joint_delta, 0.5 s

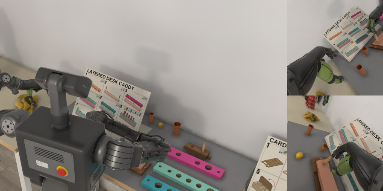R joints 56 16 -77 117 20 -74 56, 411 104 105, 18 17 -97, 77 58 25, 26, tips 15 26 124, 23 65 125, 6 68 125, -10 40 66, -21 39 59. L joints -20 74 27 104 111 -52 -39, 442 403 183, 26 -24 -94, -77 54 -35, 70, tips 15 -5 124, 24 -89 125, 6 -90 125, -10 -40 66, -21 -39 59. Torso joints 461. Base. Camera -853 -616 1300, 78 28 -57, 36 -93 4

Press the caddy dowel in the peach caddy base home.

R508496507504514486496502t499500500i500504500m500501500r500500500l501501500 L499499501501499500500501t500501500i500500500m500500500r500499500l500500500 B500500500
